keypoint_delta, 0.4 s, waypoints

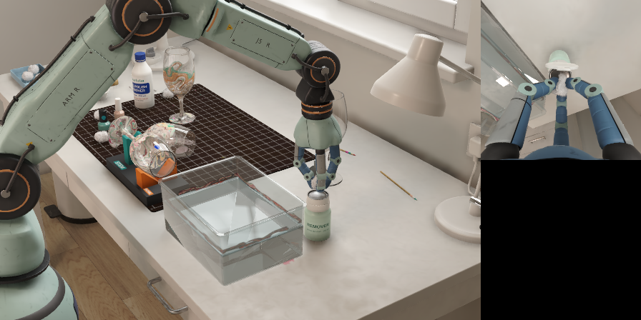R 135 752 1336, 4 100 -3, 88 -4 -47, 6, tips 0 -10 147, 9 7 148, -9 7 146. Base. Camera 878, -1 46 89, 100 3 0

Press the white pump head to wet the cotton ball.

R500492500505500497494501503t500506498i494494497m504496498 B500500500
